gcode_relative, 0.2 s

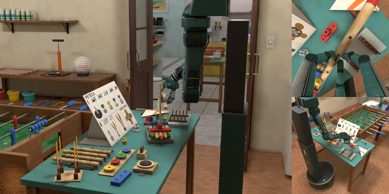R 299 -368 147, 25 -7 -97, -93 -30 -22, 18, tips 0 -26 153, 11 7 149, -11 6 150. Base. Camera -168 1637 668, 28 -93 -23, -96 -29 -1

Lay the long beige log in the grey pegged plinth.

G91 G1 X-33.3 Y-19.4 Z-26.0 A2.0 B3.6 C-4.6 S3.2
